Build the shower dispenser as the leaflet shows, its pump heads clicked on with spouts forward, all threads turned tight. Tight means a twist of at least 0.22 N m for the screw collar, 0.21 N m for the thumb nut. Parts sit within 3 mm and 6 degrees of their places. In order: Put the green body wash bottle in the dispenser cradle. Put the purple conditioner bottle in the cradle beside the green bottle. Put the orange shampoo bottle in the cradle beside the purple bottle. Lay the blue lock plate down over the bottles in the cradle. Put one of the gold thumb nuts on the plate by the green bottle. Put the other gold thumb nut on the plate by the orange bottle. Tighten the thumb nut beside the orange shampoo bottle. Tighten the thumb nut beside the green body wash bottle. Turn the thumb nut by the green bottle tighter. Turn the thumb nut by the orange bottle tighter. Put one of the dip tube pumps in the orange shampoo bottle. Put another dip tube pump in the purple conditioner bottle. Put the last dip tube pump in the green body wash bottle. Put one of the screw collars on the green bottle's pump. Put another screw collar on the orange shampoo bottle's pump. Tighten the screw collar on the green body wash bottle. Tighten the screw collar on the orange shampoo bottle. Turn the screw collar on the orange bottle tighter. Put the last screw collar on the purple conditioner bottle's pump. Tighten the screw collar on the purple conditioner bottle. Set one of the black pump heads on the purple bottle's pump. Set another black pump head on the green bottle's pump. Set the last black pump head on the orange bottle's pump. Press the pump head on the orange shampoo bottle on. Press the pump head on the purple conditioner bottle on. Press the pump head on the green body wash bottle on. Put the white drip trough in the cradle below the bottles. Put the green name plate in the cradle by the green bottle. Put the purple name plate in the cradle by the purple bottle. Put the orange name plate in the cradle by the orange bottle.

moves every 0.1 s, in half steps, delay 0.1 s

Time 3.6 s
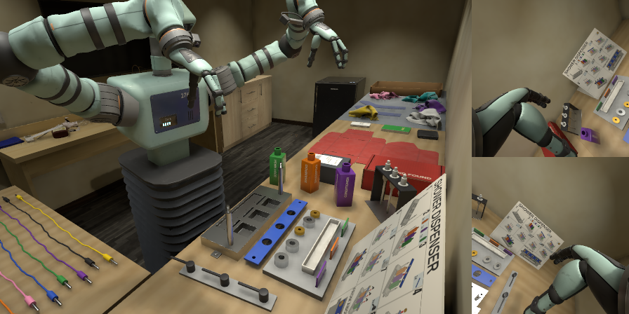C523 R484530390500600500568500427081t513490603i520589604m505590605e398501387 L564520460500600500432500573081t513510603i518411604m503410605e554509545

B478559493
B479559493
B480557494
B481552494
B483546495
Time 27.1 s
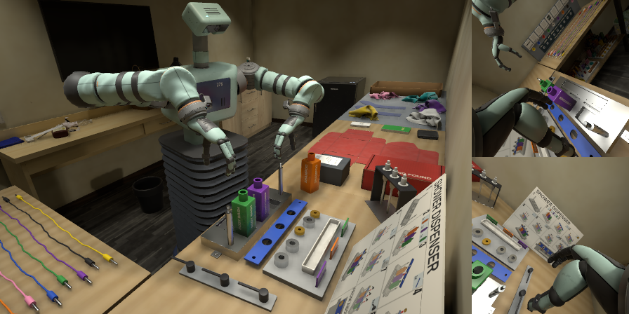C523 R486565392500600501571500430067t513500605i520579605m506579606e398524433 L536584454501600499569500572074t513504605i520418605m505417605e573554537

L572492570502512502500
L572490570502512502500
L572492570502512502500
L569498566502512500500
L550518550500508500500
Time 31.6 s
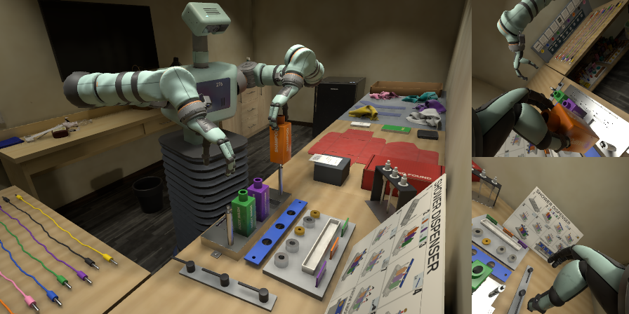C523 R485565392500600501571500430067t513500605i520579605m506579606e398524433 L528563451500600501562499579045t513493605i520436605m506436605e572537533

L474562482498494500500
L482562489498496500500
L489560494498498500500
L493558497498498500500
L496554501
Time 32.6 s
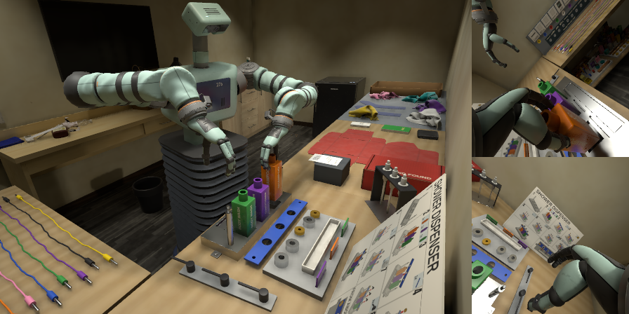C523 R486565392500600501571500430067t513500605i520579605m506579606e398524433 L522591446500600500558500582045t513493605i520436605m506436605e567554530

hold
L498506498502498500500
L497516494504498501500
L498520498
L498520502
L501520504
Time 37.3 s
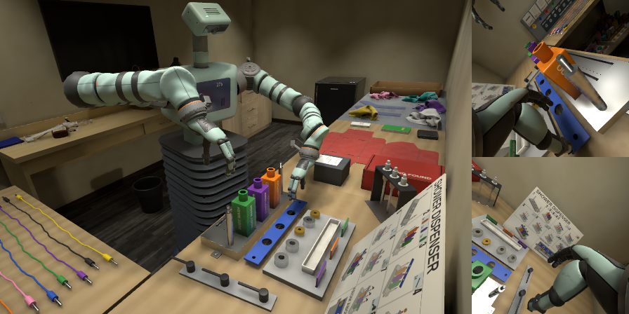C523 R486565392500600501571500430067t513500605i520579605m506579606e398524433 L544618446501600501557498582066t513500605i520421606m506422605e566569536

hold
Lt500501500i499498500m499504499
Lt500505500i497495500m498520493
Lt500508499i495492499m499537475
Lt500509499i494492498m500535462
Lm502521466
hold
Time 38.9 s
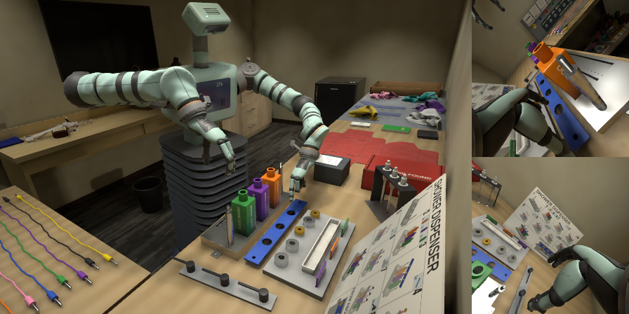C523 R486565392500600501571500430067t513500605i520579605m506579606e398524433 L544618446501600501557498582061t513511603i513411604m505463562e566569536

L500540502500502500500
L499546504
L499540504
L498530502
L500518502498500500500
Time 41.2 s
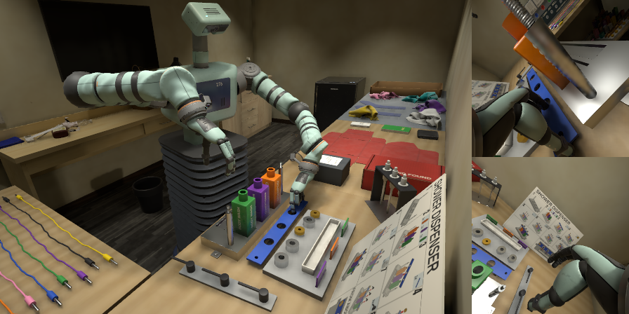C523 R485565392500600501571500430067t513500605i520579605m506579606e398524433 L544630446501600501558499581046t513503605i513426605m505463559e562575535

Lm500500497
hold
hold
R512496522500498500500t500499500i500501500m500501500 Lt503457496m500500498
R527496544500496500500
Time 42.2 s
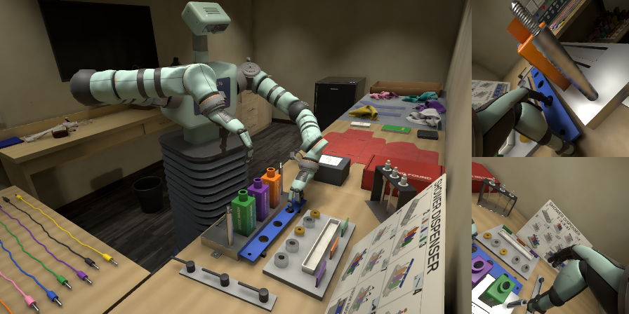C523 R497565410500600500576500435069t513499605i520580605m506580606e405523431 L544628446501600501557499582045t515502605i521426606m505463553e563574535

R555500585500488500500 L498410502t504457496i496542488
R541518568502492500500 L495400507498502502500
R525536546502494500500 L492400510
R512542522 L486402511t507457496
R503538507 L478404514
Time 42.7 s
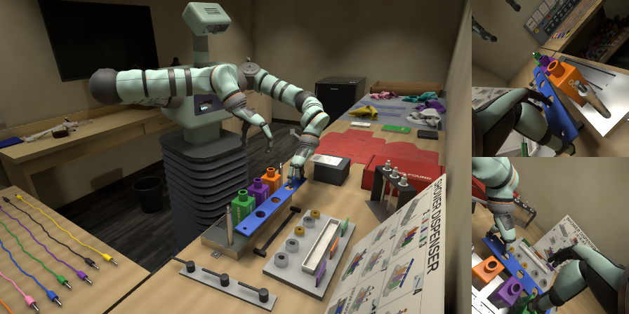C523 R510570429499600501581501442069t513499605i520580605m506580606e417524429 L543605447501600501558499581046t515502605i520426606m505462553e569563536

R498522502 L466412525498502502500e520452508
L456424535497500505500
R498498502 L449450540495500505500
L450478538
L468506524
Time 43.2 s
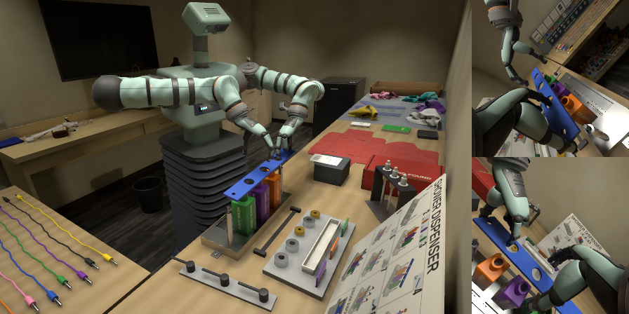C523 R510576430500600501582501442069t513499605i520580605m506580606e418527429 L533585453500600499558501581046t518503605i519426606m505462553e575552539

L490524510
L498520502
L498504502498500502500
R499496504 L498496502
hold
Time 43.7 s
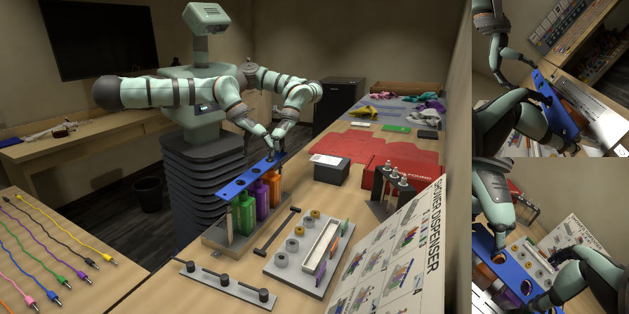C523 R511576430500600501582501442069t513499605i520580605m506580606e418527429 L529588456499600499558502581046t518503605i519426606m505462553e575554540

hold
hold
R499520506506502509500t500504500i500496500m500495500
R498542511513502516500
R498546509513502514500i500496500
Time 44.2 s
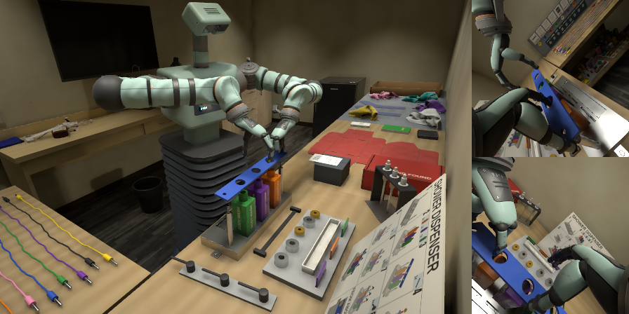C523 R510578430497600503581504442067t513499605i520579605m506579606e419527428 L529588456499600499558502581046t518503605i519426606m505462553e575554540

R497542507508502511500t500503500i500496500m500495500 Lt504457496
R497532507t500503500i500496500m500495500
R499518504500500502500t500503500i500496500m500495500
R499506504t500503500i500496500m500495500
Rt500504500i500495500m500495500
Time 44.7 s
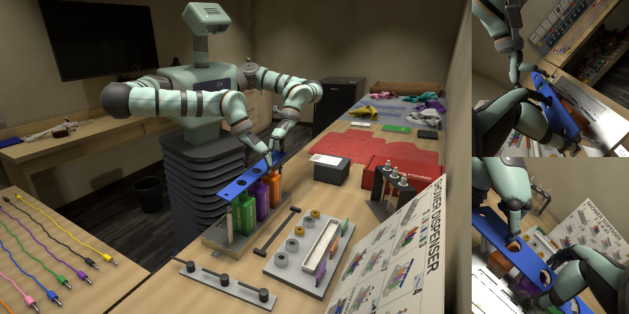C523 R510588432489599510580515442055t513505605i520572605m505571606e423531428 L529588456499600499558502581046t520503605i519426606m505462553e575554540

Rm500495500
Rt500503500i500495500m500500499
Rt500504500i500495500m500501500
Ri500495500 L498496502498498500500
Rt500504500i500500499
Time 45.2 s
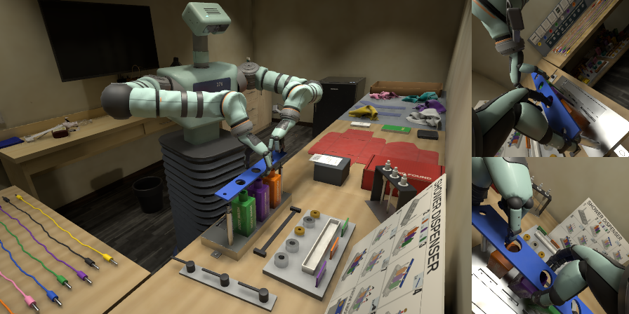C523 R510589432488599510580515442046t513509605i520566606m505568605e423532428 L529588456499600499558502581046t520503605i520426606m505462553e575554540

Rt500504500i500501500
Ri500496499m500497499
Rt501513498i499491499m500492498
Rt501521495i499486498m500489497
Rt502524494i499486498m500490497
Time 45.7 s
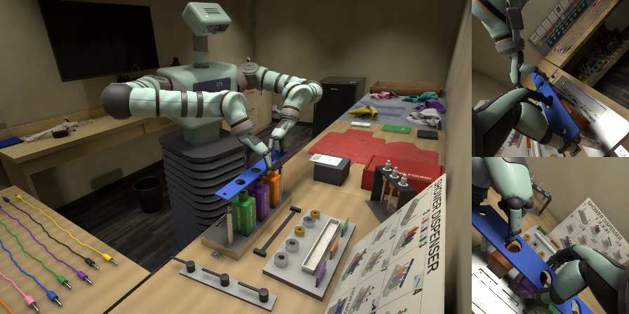C523 R510589432488599510580515442041t513513605i520565605m505566605e423532428 L529588456499600498558502581046t519503605i520426606m505462553e575554540

Rt502524493i499484497m499488497 Lt502467499i496536492
Rt502524494 Lt500489502i497511500
Rt502523494i498484497 Lt500501500i501500500
Lt501501500i503499500
Lt501501500i502498500
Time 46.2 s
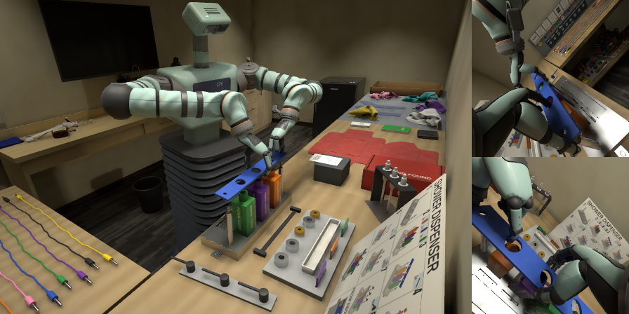C523 R510589432488599510580515442039t513514604i521565605m505565605e423532428 L529588456499600498558502581048t518505605i517425606m505462553e575554540

L501498504500500500500t501501500i502498501
Lt499502499i501493500m500500501
Lt496503499i497491499m500501505
Lt495504499i495493499
L498496502t496502500i495496499m500500505
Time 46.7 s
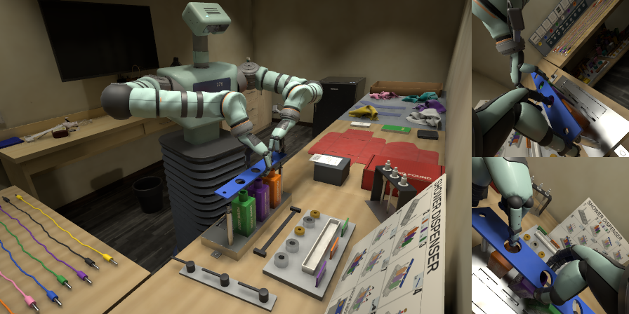C523 R510589432488599510580515442039t513514604i520564605m505565605e423532428 L529588456499600498558502581056t517508604i518415606m505463555e575554541

Lt497499500i497499499m500500505
Lt498499500i498500499
Lm500501503
Lt499500500i499498499
L498494502m500500501
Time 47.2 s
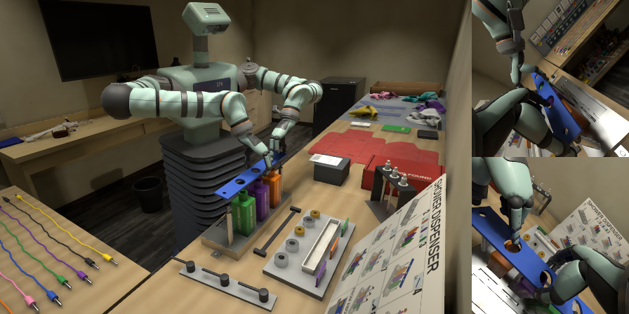C523 R510589432488599510580515442039t513514604i520564605m505565605e423532428 L529588456499600498558502581056t513508604i514417606m505463561e575554541

L500482502
L501468506
L510458519
L518456529
L518464531
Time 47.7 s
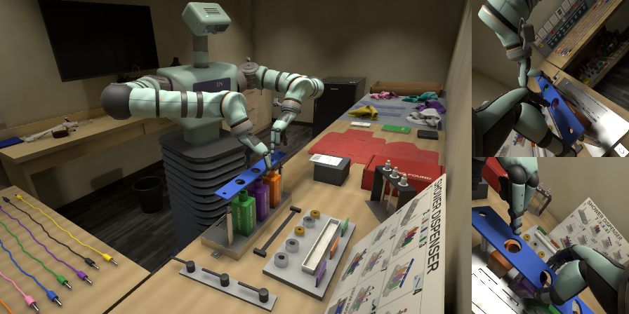C523 R509589432488599510580515442039t513514604i520564605m505565605e423532428 L530581458499600498558502581055t513508604i513417606m505463562e576551542

R500496502 L515474526
L509484515
hold
hold
R498496502
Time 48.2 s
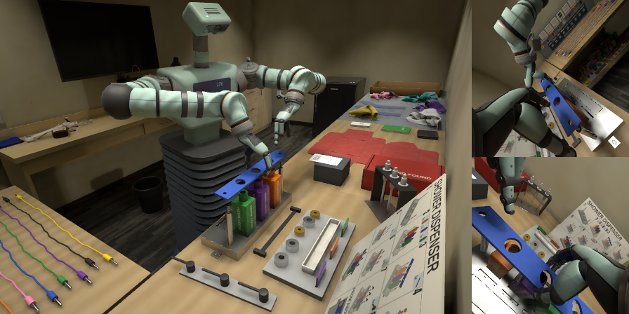C523 R510589432488599510580515442039t513514604i520564605m505565605e423532428 L533577462499600498558502581055t513508604i513417606m505463562e579547546

hold
hold
R500498502497500494500 L514496512500492500500
R502498500494500491500 L534492520500484500500
R502498500494498491500 L554488529500476500500
R502498498494498491500 L570486536500468500500
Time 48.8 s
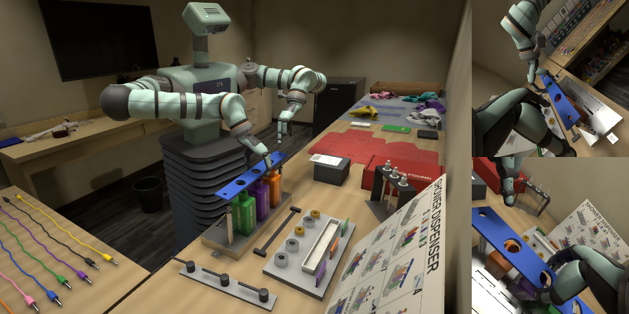C523 R510589431492599508580511442039t513514604i520564605m505565605e422533428 L537576464499600498553502585055t513508604i513417606m505463562e581547549

R502500498494500489500 L576484539500466500500
R500502500494500489500 L577484541502466500500
R500508500t501525494m500490498 L579486540502464500500
R498516500 L578486538502464500500
R498516502 L578486538502464500500
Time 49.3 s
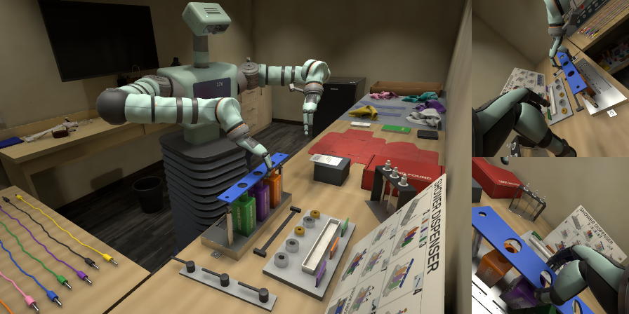C523 R511591430500600503581502442039t513514604i520564605m505565605e419535428 L558573474499600498523502597055t513508604i513417606m505463562e587542566

R498514502 L576486539502464500500
R498512502 L576484539500464500500
R498510502 L576484539500464498500
R498516502 L578484538502464498500
R498522500 L578486538502464500500
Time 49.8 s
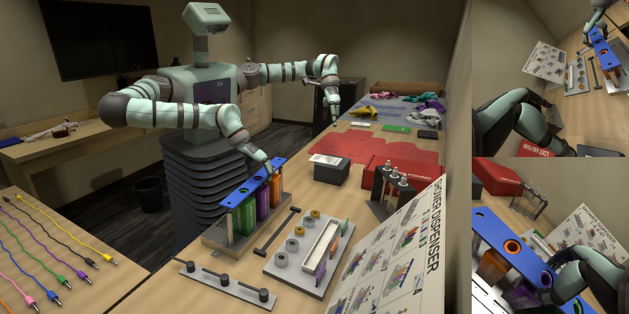C523 R511595430500600503581501442038t511514604i520564605m505565605e419538428 L580570485499600498488501599055t513508604i513417606m505463562e588536581

R500516498t503521494i499485497m500488497 L578486536502466500500
R498512500m500487496 L578484536502466500500
L574484539502464498500
L568486536502466498500
L554488527500474500500
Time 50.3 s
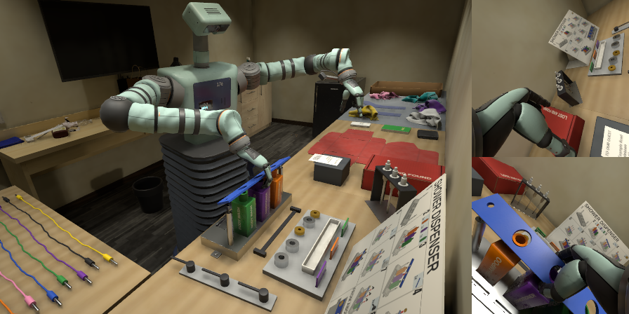C523 R511599430500600502581501442019t513525603i520553604m505558604e419540427 L603566495499600500455500590055t513508604i513417606m505463562e587532589

L536490518500482500500
L518494509
L503496504500498498500
hold
R496500501
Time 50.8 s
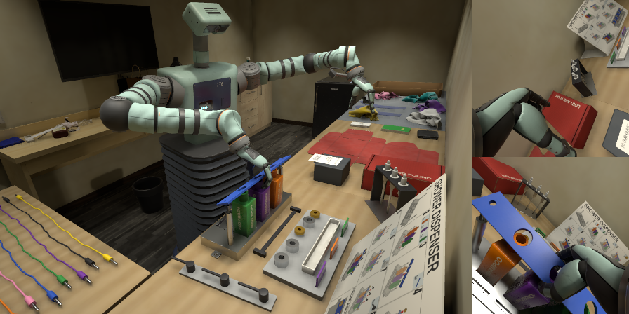C523 R511599430501600502581501442019t513525603i520554604m505558604e419541427 L612565499499600500443500582055t513508604i513417606m505463562e586531591

hold
hold
L495498497
hold
L496496499
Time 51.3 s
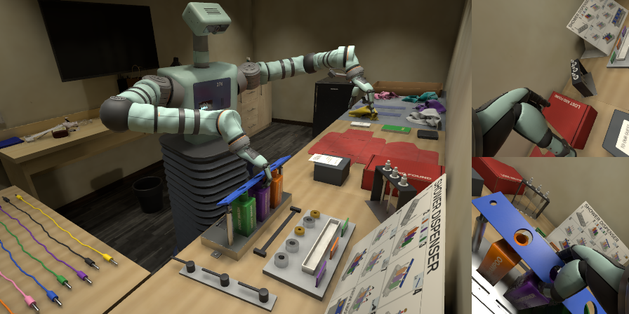C523 R511599430501600502581501442019t513525603i520554604m505558604e419541427 L612565499500600500443500582055t513508604i513417606m505463562e586531591

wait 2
Rt501512497i499493498m500492498
Rt500504499i500498499m500497499
Rt500499500i500501500m500501500
Rt500499500m500501500
Rt500499500i500502500m500502500
Rt500499500i500502500m500502500
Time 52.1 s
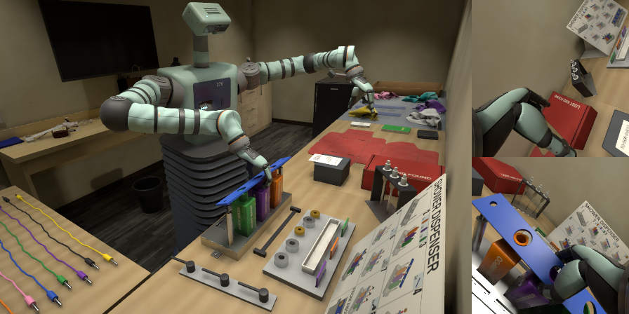C523 R511599430500600503581501442023t513522603i521555604m505560604e419541427 L611565499500600500443500582055t513508604i513417606m505463562e586531591

Rt500494500i500508500m500506500
Rt500489501i499513501m500508501
Rt500487501i499514501
Rt500489500i499512500m500505501
Rt500496500i499507500
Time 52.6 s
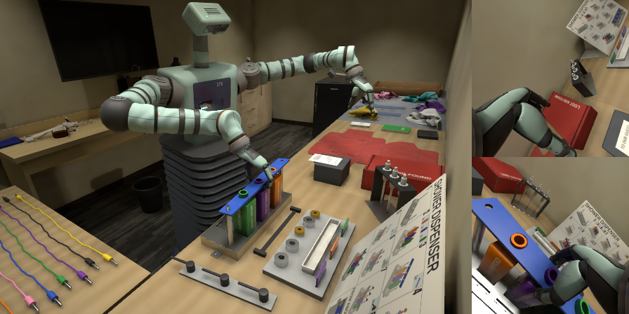C523 R511599430500600503581502442043t513512604i520567605m505567604e420540427 L611565499500600500443500582055t513508604i513417606m505463562e586531591

Rt500501500i500499500m500503501
Ri500496500m500503501
hold
R498498500m500503501
R498496500
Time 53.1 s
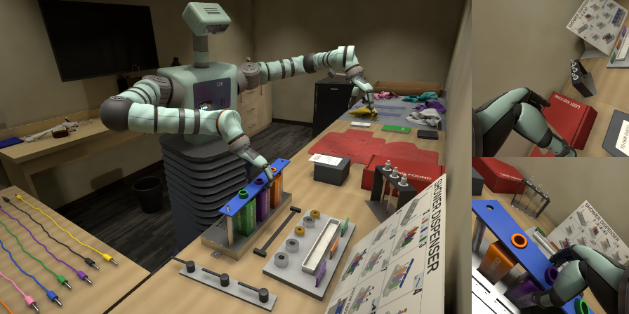C523 R511599430500600503581502442048t513509604i520570605m505569605e420540427 L611565499500600500443500582055t513508604i513417606m505463562e586531591

R496496503
R494496503m500500501
R494496503m500498499
R493496505
Rm500498499
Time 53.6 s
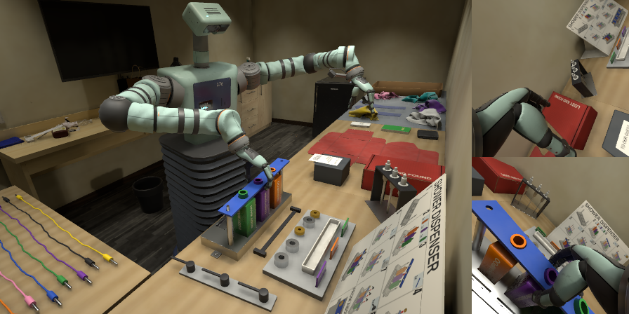C523 R510599431500600503581502442048t513510604i520570605m505570606e419540427 L611565499500600500443500582055t513508604i513417606m505463562e586531591

R494498503
Ri501498500
Rm500498500
hold
Ri500497500
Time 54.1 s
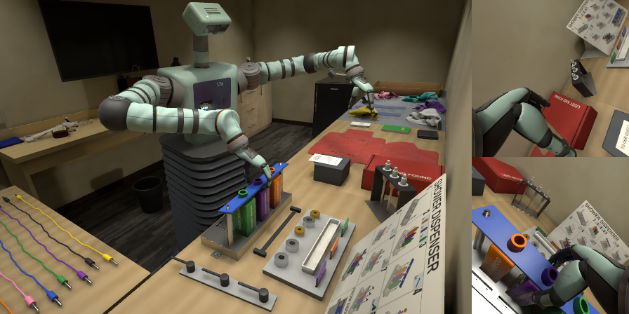C523 R510599431500600503581502442048t513510604i520570605m505570605e418540428 L612565499500600500443500582055t513508604i513417606m505463562e586531591

Ri500497501m500497500
Rt500497500i500500501m500501500
Rt500494500i499503501m500505500
R498498500t500495500i499504500
R502500498i499504500m500505500
Rm500502500
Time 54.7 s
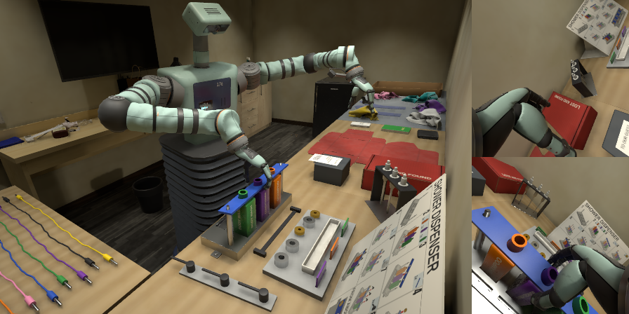C523 R510599431500600503581502442055t513505604i520573606m505573605e419540428 L611565499500600500443500582055t513508604i513417606m505463562e586531591

R502498500i500501499
R502498500m500499500
hold
hold
hold
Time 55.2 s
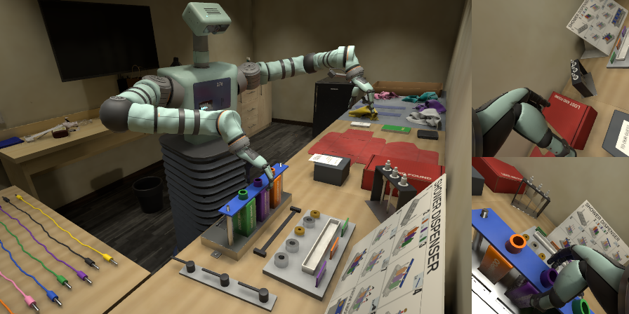C523 R511600430500600503581502442058t513504604i520575605m505575605e419541427 L611565499500600500443500582055t513508604i513417606m505463562e586531591

hold
hold
R498498500
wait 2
R496478501t500502500i500497500m500498500
R500458498t500507500i500496500
R513446492498498500500t500502500i500498500m500498500
R529446480
R549474466498496500500
